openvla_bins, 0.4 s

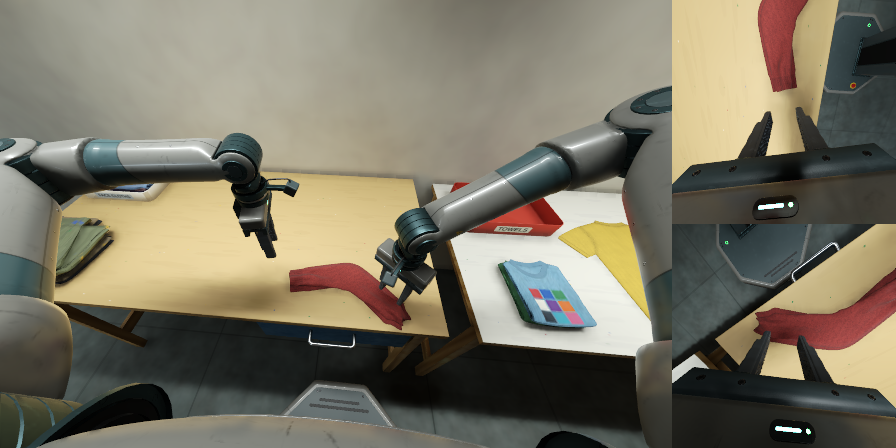R 154 187 614, 0 67 74, -68 -54 49, 50. L -171 56 593, 1 67 75, 12 74 -66, 44. Base. Head 5 48. Camera 1475, 0 -67 -75

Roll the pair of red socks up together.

129 154 155 129 128 127 100 128 128 128 128 128 128 88 128 128 128 128 128
